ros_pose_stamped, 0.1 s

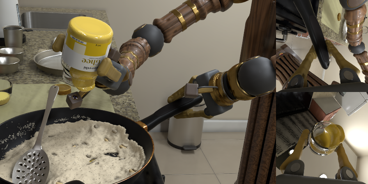R 716 -202 241, 81 33 47, -22 93 -29, 73. L 457 -160 88, -10 -82 -57, -4 -57 82, 18. Camera 1146 225 415, -76 -55 -36, -61 79 7
right_pose: {position: {x: 0.7164, y: -0.2020, z: 0.2413}, orientation: {x: -0.181, y: 0.480, z: 0.025, w: 0.858}}
right_gripper: {position: 0.0734}
left_pose: {position: {x: 0.4573, y: -0.1595, z: 0.0875}, orientation: {x: 0.884, y: -0.041, z: -0.032, w: 0.464}}
left_gripper: {position: 0.0184}

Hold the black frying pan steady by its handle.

right_pose: {position: {x: 0.7166, y: -0.2028, z: 0.2414}, orientation: {x: -0.221, y: 0.465, z: -0.051, w: 0.855}}
right_gripper: {position: 0.0637}
left_pose: {position: {x: 0.4572, y: -0.1591, z: 0.0869}, orientation: {x: 0.887, y: -0.042, z: -0.032, w: 0.459}}
left_gripper: {position: 0.0000}
